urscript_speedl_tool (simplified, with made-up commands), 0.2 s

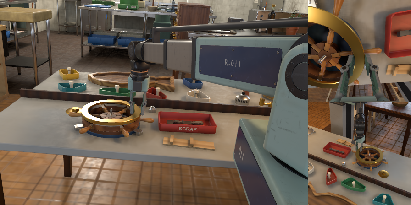R -35 428 1030, 0 100 0, 100 0 -10, 27. Base. Camera 500, 2 36 93, 100 -7 0

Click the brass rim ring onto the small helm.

speedl(in_tool([0.002, 0.002, 0.021, 0.00, 0.00, 0.00]), a=5)
rq_move(228)
set_base([0.000, 0.000, 0.00])
